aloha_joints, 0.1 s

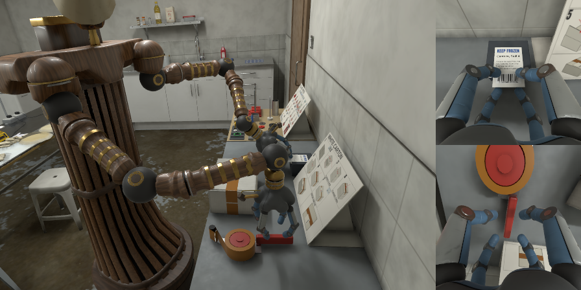R joints 15 64 -65 65 56 -98 -37, 823 -60 848, 0 0 -100, 21 98 0, 70, tips 0 -45 179, 45 0 179, 0 45 179, -45 0 179. L joints 69 91 -125 119 16 -61 -119, 703 462 845, 69 27 -67, 70 -49 52, 50, tips 0 35 179, 35 0 179, 0 -35 179, -35 0 179. Torso joints 297. Base. Camera 1067 -782 1544, -47 77 -43, 87 49 -7
[1.211, 1.581, -2.177, 2.086, 0.272, -1.066, -2.082, 0.26, 0.000, 0.035, 0.179, 0.035, 0.000, 0.179, 0.000, -0.035, 0.179, -0.035, 0.000, 0.179, 0.259, 1.119, -1.141, 1.131, 0.972, -1.716, -0.637, 0.36, 0.000, -0.045, 0.179, 0.045, 0.000, 0.179, 0.000, 0.045, 0.179, -0.045, 0.000, 0.179, 0.297, 0.000, 0.000, 0.000]

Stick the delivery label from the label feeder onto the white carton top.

[1.207, 1.583, -2.174, 2.073, 0.277, -1.055, -2.085, 0.21, 0.000, 0.030, 0.179, 0.030, 0.000, 0.179, 0.000, -0.030, 0.179, -0.030, 0.000, 0.179, 0.255, 1.132, -1.131, 1.132, 0.981, -1.735, -0.635, 0.36, 0.000, -0.045, 0.179, 0.044, 0.000, 0.179, 0.000, 0.045, 0.179, -0.045, 0.000, 0.178, 0.297, 0.000, 0.000, -0.001]
